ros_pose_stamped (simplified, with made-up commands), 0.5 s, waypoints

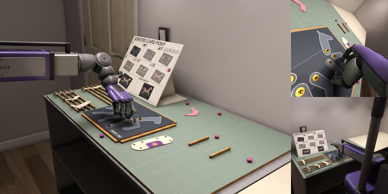R 638 -24 35, -5 -7 -100, 40 -92 5, 9, tips 18 28 104, 18 68 106, 7 36 87, -9 31 78, -18 32 70. Base. Camera 326 -933 452, 38 86 -33, 91 -41 0
pose: {position: {x: 0.6381, y: -0.0240, z: 0.0346}, orientation: {x: 0.978, y: 0.203, z: -0.031, w: 0.030}}
gripper: {position: 0.0095}
thumb: {thumb_x: 0.0178, thumb_y: 0.0276, thumb_z: 0.1044}
index: {index_x: 0.0178, index_y: 0.0682, index_z: 0.1058}
middle: {middle_x: 0.0065, middle_y: 0.0360, middle_z: 0.0865}
ring: {ring_x: -0.0086, ring_y: 0.0314, ring_z: 0.0784}
little: {little_x: -0.0179, little_y: 0.0321, little_z: 0.0698}
base: {forward: 0.0000, left: 0.0000, turn_left: 0.000}

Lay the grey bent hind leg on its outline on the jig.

pose: {position: {x: 0.5849, y: 0.1544, z: 0.0512}, orientation: {x: 0.976, y: 0.216, z: -0.016, w: 0.023}}
gripper: {position: 0.0093}
thumb: {thumb_x: 0.0178, thumb_y: 0.0267, thumb_z: 0.1045}
index: {index_x: 0.0178, index_y: 0.0682, index_z: 0.1057}
middle: {middle_x: 0.0063, middle_y: 0.0358, middle_z: 0.0870}
ring: {ring_x: -0.0086, ring_y: 0.0314, ring_z: 0.0774}
little: {little_x: -0.0177, little_y: 0.0325, little_z: 0.0705}
base: {forward: -0.0002, left: 0.0002, turn_left: 0.000}
